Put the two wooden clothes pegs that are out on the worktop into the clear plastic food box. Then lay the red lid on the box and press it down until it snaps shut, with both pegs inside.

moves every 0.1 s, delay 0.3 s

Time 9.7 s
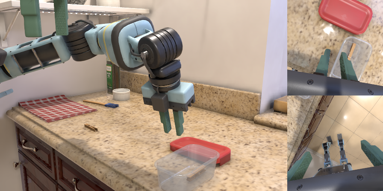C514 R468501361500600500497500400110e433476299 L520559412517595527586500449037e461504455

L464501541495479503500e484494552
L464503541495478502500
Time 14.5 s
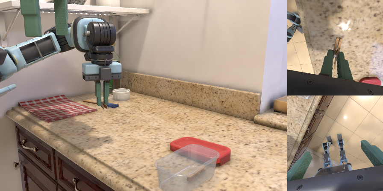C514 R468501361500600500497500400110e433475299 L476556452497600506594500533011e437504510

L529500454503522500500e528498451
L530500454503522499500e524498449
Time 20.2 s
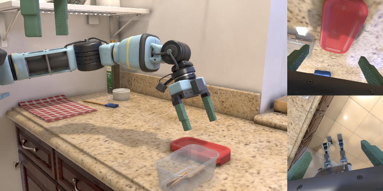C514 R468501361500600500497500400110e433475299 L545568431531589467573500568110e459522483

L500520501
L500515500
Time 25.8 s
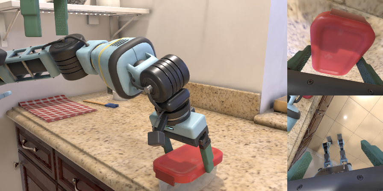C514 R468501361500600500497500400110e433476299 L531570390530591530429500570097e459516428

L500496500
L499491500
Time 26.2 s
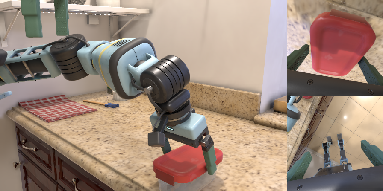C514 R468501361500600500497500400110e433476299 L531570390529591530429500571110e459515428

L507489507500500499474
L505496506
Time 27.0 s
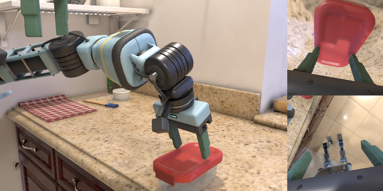C514 R468501361500600500497500400110e433476299 L533566392529591530429500571066e459514428

L500512500
L500514500
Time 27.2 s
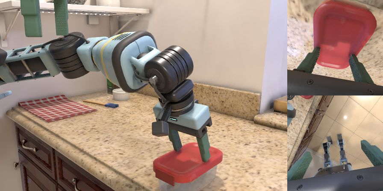C514 R468501361500600500497500400110e433476299 L533566392530591530429500571065e459514428

L500516500
hold
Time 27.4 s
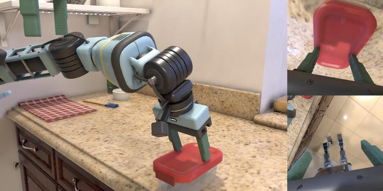C514 R468501361500600500497500400110e433476299 L533567392530591530429500571065e459515428

hold
hold
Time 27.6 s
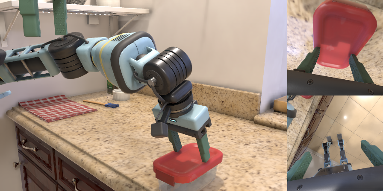C514 R467501361500600500497500400110e433476299 L533567392531590530429500571065e459515428

L500500500
L500483500
L498461502
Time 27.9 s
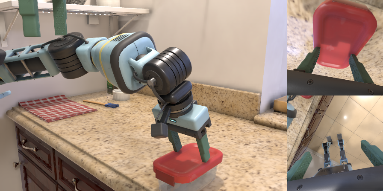C514 R467501361500600500497500400110e433476299 L533567392531590530429500571065e459515428

L492448504499500500522
L482451507
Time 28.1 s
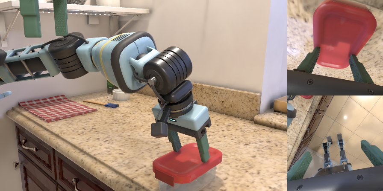C514 R468501361500600500497500400110e433476299 L533564392529591530429499571066e459514427

L477460510500500500540e495464528
L478470511500500500528e494468527
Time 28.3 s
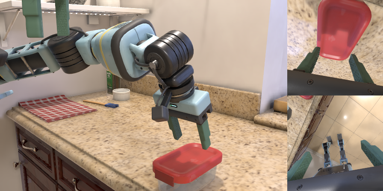C514 R468501361500600500497500400110e433476299 L531553393530591529429500571068e458508429

L482479509
L489490505
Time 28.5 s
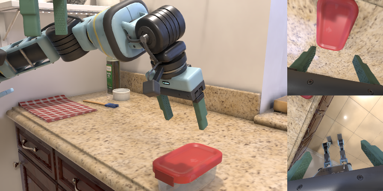C514 R468501361500600500497500400110e433476299 L526544395530591529429500571097e457500435

L496497501
hold
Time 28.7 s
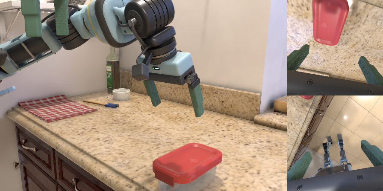C514 R468501361500600500497500400110e433476299 L522540397530591529429501571110e456494440

L501500500
hold
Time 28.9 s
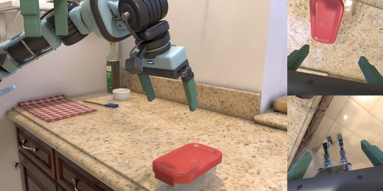C514 R468501361500600500497500400110e433476299 L521539398530591529429500571110e455494441

hold
hold
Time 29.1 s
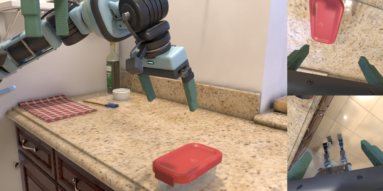C514 R468501361500600500497500400110e433476299 L521539398530591529429500571110e455494440

hold
hold
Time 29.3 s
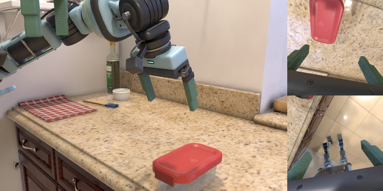C514 R468501361500600500497500400110e433476299 L521539398530591529429500571110e455494440

hold
hold
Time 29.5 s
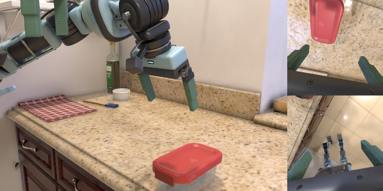C514 R468501361500600500497500400110e433476299 L521539398530591529429500571110e455494440

hold
hold
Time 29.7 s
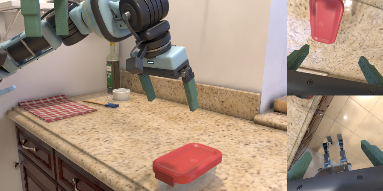C514 R468501361500600500497500400110e433476299 L521539398530591529429500571110e455494440

hold
hold
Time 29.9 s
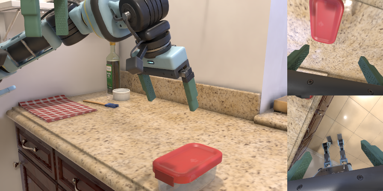C514 R468501361500600500497500400110e433476299 L521539398530591529429500571110e455494440

done
